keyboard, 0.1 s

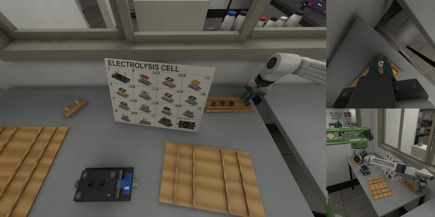R 471 508 384, 0 100 0, 80 0 -60, 17. Base. Camera 528, 0 85 52, 100 0 0

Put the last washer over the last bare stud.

> r5 x3
